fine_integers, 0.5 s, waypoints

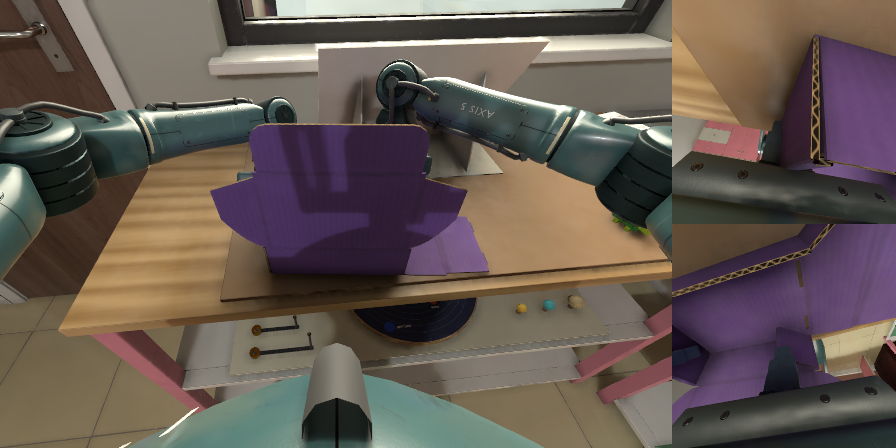R 446 -72 78, -46 10 -88, -7 -99 -8, 0. L 445 107 37, -64 1 -77, -1 -100 0, 9. Base. Head 0 46. Camera 109 0 431, 70 0 -72, 0 -100 0
44616,-7213,7829,-29607,686,7203,0,44502,10683,3727,-29467,147,10704,889,0,0,0,22,7983

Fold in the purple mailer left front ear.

55642,-13366,11130,-29508,438,624,40,44238,10749,3182,-29238,130,11332,432,11,-6,-2,49,7956
